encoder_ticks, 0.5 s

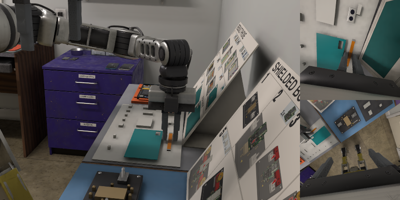R joints 123 19 -86 88 -59 105 -106, 384 -42 285, 0 0 -100, 0 -100 0, 110. L joints 74 42 -71 86 77 -97 -27, 505 228 19, 1 0 -100, 94 35 1, 15. Torso joints 348. Base. Camera 811 -517 394, -42 85 -33, 89 45 3
3442,2270,1070,3053,1378,3238,843,110,2885,2521,1244,3032,2925,946,1735,15,348,0,0,2048

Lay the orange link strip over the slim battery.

3442,2269,1070,3053,1378,3238,843,110,2878,2521,1243,3031,2920,953,1740,0,348,0,0,2048
